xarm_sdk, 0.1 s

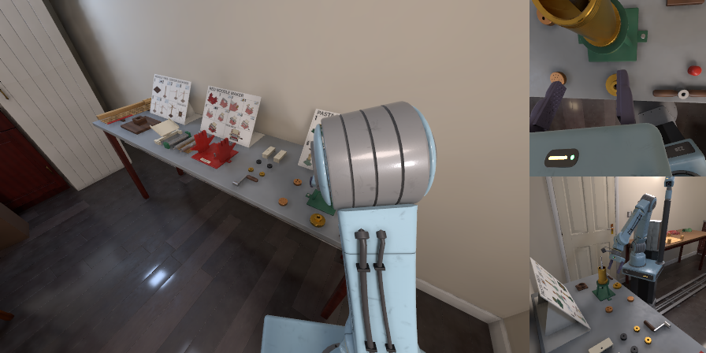R 542 9 153, 52 -15 -84, -26 -97 1, 72. Base. Camera 24 195 640, 75 9 -65, 12 -99 0
arm.set_servo_cartesian([541.6, 8.8, 152.6, 179.7, -32.9, -14.9])
arm.set_gripper_position(846)
base.move(0.0, 0.0, 0.0)

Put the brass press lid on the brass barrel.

arm.set_servo_cartesian([536.4, 7.7, 136.7, 179.9, -31.8, -8.8])
base.move(-0.1, 0.0, 0.0)
